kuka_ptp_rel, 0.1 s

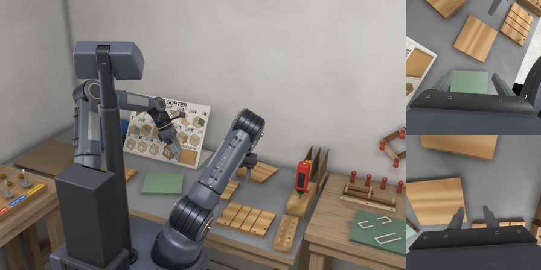R joints 1 43 10 81 -30 62 21, 549 -185 79, 0 0 -100, 2 -100 0, 45. L joints 5 34 17 87 -2 58 -55, 517 94 152, 1 -46 -89, -91 -37 19, 90. Torso joints 465. Base. Camera -900 -705 1019, 81 39 -43, 43 -90 0

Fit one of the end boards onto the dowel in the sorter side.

R: PTP_REL {A1 0.01, A2 0.07, A3 -0.08, A4 0.18, A5 -0.04, A6 -0.28, A7 0.06}
R: GRIP(26.0)
L: PTP_REL {A1 1.34, A2 4.07, A3 2.18, A4 -0.71, A5 -0.14, A6 -3.12, A7 -6.51}
